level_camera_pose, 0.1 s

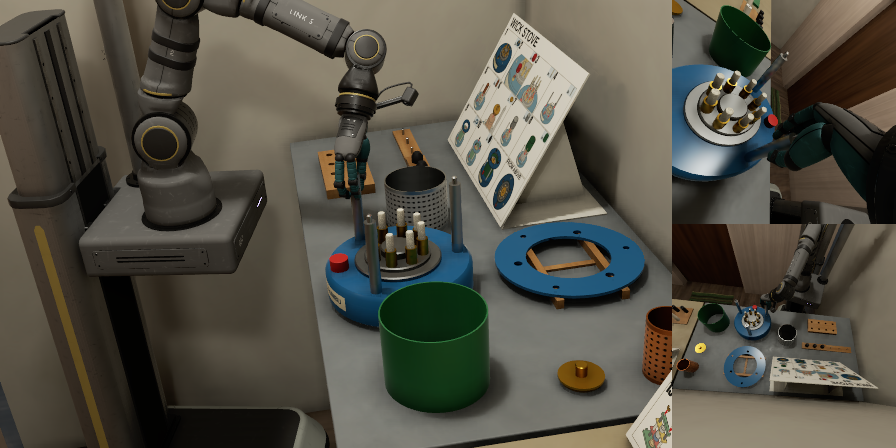R -29 584 1233, 0 100 1, -44 1 -90, 16, tips 12 24 105, 21 53 106, 4 54 105. Base. Camera 734, -5 46 89, 99 10 0
R493646558500600501456501410016t500500500i500500500m500500500 B500500500

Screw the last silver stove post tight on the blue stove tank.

R493646558500600501512501401024t500497500i499505500m501503500
